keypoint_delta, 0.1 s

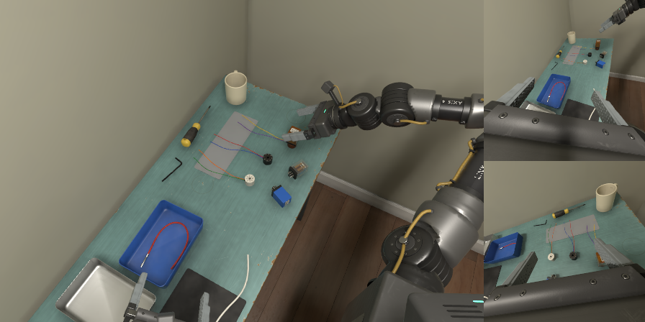R 150 821 659, -76 59 28, 44 15 89, 110. L -125 691 164, -1 49 87, 90 37 -20, 110. Camera 1033, 0 84 54, 100 0 0

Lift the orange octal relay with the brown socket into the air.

R520545525500500504499493506 L500500500
